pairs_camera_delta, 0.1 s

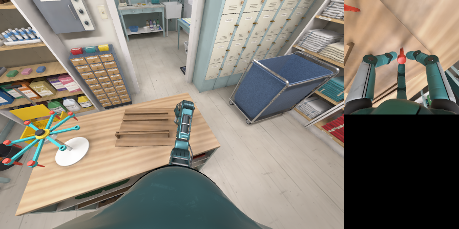R 61 47 840, 0 62 79, 24 76 -60, 26, tips 0 -21 152, 19 11 152, -18 11 153. Base. Head 3 52. Camera 1561, 0 -62 -79

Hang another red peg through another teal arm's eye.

position x=+0 y=+0 z=+0 grip=-8 thumb thumb_x=+0 thumb_y=+4 thumb_z=+0 index index_x=-4 index_y=-2 index_z=+0 middle middle_x=+5 middle_y=-3 middle_z=+0 | base forward=+0 left=+0 turn_left=+0.0 | head pan=-0.1 tilt=+0.0
